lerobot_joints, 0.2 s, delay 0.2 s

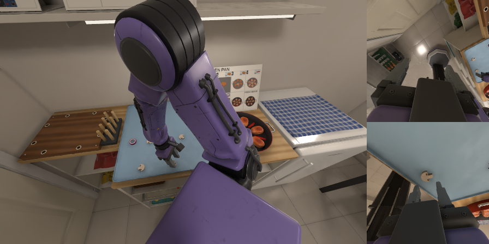R joints 153 -10 1 137 23 -43 -14, 276 -241 49, -35 -5 -94, 31 -95 -6, 42. L joints 151 44 50 78 -2 -135 75, 492 320 405, 0 0 -100, 0 -100 0, 94. Torso joints 748. Base. Head -54 49. Camera 96 -64 611, 39 -54 -75, -81 -58 0
{"right_j1.pos": 153.3, "right_j2.pos": -9.9, "right_j3.pos": 0.9, "right_j4.pos": 137.1, "right_j5.pos": 22.9, "right_j6.pos": -42.9, "right_j7.pos": -14.3, "right_grip.pos": 45, "left_j1.pos": 151.3, "left_j2.pos": 43.6, "left_j3.pos": 49.9, "left_j4.pos": 77.9, "left_j5.pos": -1.6, "left_j6.pos": -135.2, "left_j7.pos": 75.0, "left_grip.pos": 100, "t1.pos": 748.0, "forward.pos": 0.0, "left.pos": 0.0, "turn_left.pos": 0.0, "pan.pos": -54.3, "tilt.pos": 48.7}

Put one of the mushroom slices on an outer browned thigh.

{"right_j1.pos": 147.5, "right_j2.pos": -9.9, "right_j3.pos": 1.0, "right_j4.pos": 134.9, "right_j5.pos": 22.3, "right_j6.pos": -38.7, "right_j7.pos": -15.3, "right_grip.pos": 45, "left_j1.pos": 151.4, "left_j2.pos": 43.6, "left_j3.pos": 49.9, "left_j4.pos": 78.1, "left_j5.pos": -1.6, "left_j6.pos": -135.2, "left_j7.pos": 75.1, "left_grip.pos": 100, "t1.pos": 748.0, "forward.pos": 0.0, "left.pos": 0.0, "turn_left.pos": 0.0, "pan.pos": -54.3, "tilt.pos": 48.7}
